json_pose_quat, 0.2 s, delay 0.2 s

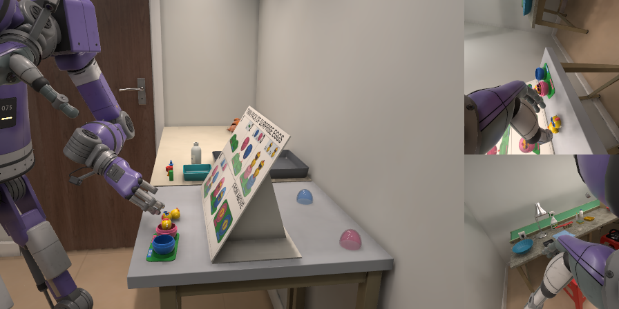R 427 -242 329, 74 -9 -67, -13 -99 0, 96, tips 15 -12 123, 21 106 124, 4 106 125, -13 107 122. L 365 112 54, 48 59 -65, -78 63 0, 44, tips 15 -17 124, 24 -76 125, 6 -76 125, -10 -40 66. Base. Camera 837 -568 408, -35 90 -27, 93 37 1
{"right": {"position": [0.427, -0.242, 0.329], "rotation": [0.025, 0.912, -0.061, 0.405], "gripper": 0.096, "thumb": [0.015, -0.012, 0.123], "index": [0.021, 0.106, 0.124], "middle": [0.004, 0.106, 0.125], "ring": [-0.013, 0.107, 0.122]}, "left": {"position": [0.365, 0.112, 0.054], "rotation": [0.377, -0.391, 0.820, 0.181], "gripper": 0.044, "thumb": [0.015, -0.017, 0.124], "index": [0.024, -0.076, 0.125], "middle": [0.006, -0.076, 0.125], "ring": [-0.010, -0.040, 0.066]}, "base": [0.000, 0.000, 0.000]}

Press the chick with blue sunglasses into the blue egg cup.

{"left": {"position": [0.370, 0.117, 0.043], "rotation": [0.377, -0.392, 0.819, 0.183], "index": [0.024, -0.077, 0.125], "middle": [0.006, -0.075, 0.125]}}
